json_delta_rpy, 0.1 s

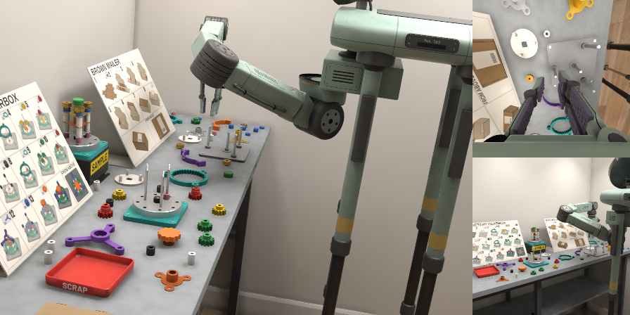R 570 -132 135, -1 0 -100, -100 7 1, 25. Base. Camera 124 1693 600, 18 -93 -31, -97 -22 10

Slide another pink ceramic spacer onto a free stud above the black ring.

{"arm": {"position": {"x": 2.4, "y": -23.7, "z": -5.8}}}
